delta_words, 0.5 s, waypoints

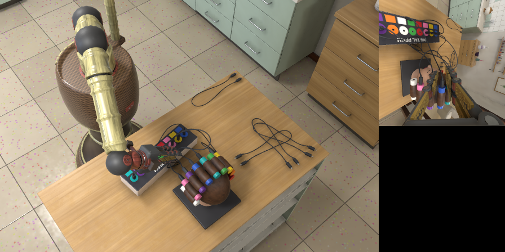R -31 1308 741, 59 65 47, 43 -75 50, 21. Base. Camera 2437, 2 83 56, 100 -2 0

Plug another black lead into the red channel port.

R right 92 up 42 away 181 tipnear 23 ccw 17 tipleft 8 B500500500
